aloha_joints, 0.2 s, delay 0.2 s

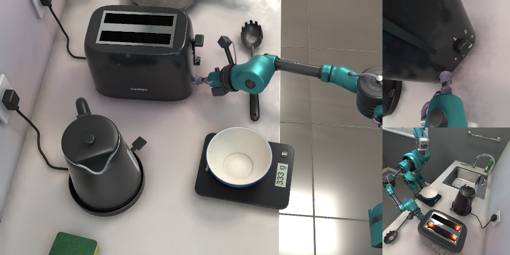R joints 75 85 -62 67 -75 18 16, 525 -595 935, 84 -22 -50, -47 -77 -43, 40. Torso joints 396. Camera 421 149 1988, 8 -49 -87, -99 -10 -4
[1.310, 1.492, -1.082, 1.172, -1.313, 0.307, 0.278, 1.00, 0.396]

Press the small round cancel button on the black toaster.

[1.302, 1.528, -1.084, 1.214, -1.312, 0.305, 0.297, 1.00, 0.396]
